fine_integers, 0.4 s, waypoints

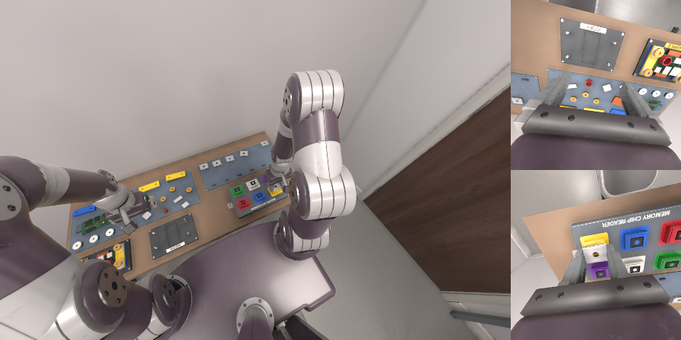R 292 -266 68, 0 0 -100, 0 100 0, 39. L 332 219 164, 0 0 -100, 0 100 0, 94. Base. Camera 5 -31 743, 49 -24 -84, -43 -90 0
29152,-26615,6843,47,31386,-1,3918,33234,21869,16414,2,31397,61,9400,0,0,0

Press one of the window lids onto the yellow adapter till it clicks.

29108,-26619,5712,55,31395,3,2822,33219,21867,16418,1,31396,66,9400,2,-2,-2
